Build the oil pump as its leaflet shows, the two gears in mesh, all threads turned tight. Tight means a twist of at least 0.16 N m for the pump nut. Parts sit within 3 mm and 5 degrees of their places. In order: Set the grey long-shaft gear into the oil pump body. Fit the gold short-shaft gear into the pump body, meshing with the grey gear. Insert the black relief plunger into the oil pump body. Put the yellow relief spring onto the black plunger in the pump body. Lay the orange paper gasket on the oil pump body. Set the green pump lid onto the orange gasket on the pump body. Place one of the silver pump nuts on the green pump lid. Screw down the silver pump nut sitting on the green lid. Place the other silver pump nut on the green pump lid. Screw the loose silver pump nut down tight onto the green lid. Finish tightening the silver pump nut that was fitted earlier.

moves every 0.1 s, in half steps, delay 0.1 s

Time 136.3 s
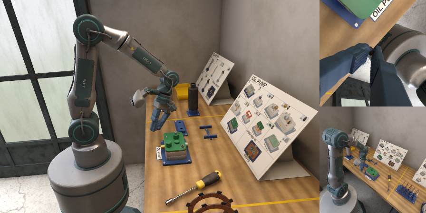C524 R483623455468591474429459442008e430506451

R532480456497418500500
R535484456497418500500
R537492457497426500500
R535500461496438498500
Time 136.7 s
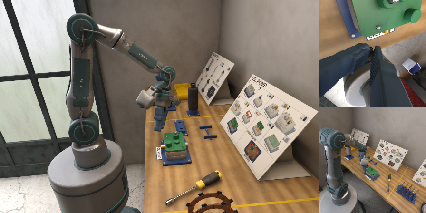C524 R490619446486590460473457414008e425505449

R529508470499454499500
R520510478499470499500
R512506489499484499500
R504502496
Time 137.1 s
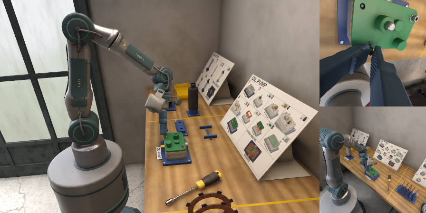C524 R495621441498590456499456410008e424505449

hold
hold
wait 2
R499500499
R499502499
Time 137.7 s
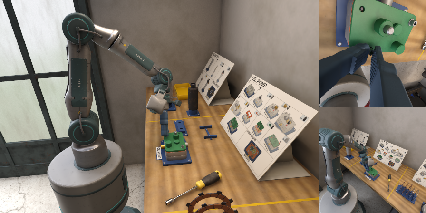C524 R496622441499590456500456410008e424505449

R499504499
R499506499500500497500
R499506499
R499504499
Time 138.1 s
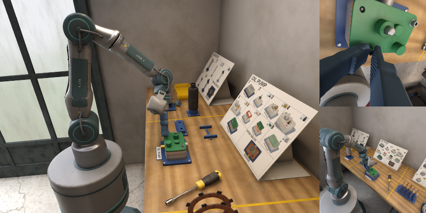C524 R496623440500590456499456410008e424505449

R499504499
R497504500
R499498499
hold
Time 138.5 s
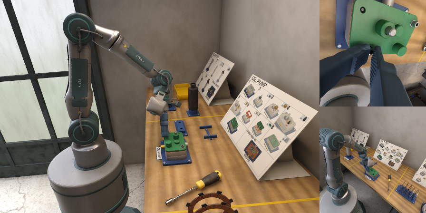C524 R496623440501590456499456410007e425505449

hold
hold
hold
hold
hold
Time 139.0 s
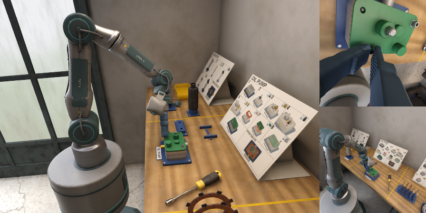C524 R496623440500590456499456410006e424505449

R497502497
R497502497
R497500497
R499500499
